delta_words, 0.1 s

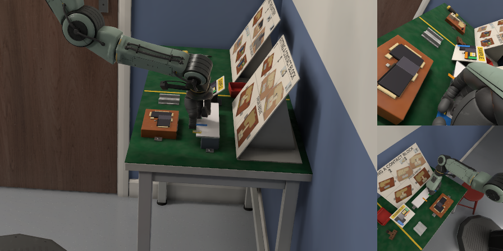R 59 823 1769, 3 100 -1, 11 0 99, 2, tips 23 40 129, 24 69 131, 8 53 90, -13 48 79. Base. Camera 861, 2 42 91, 100 -5 0

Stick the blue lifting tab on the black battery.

R right 0 close 2t500504500i501495500m500499499r500500500 B500500500
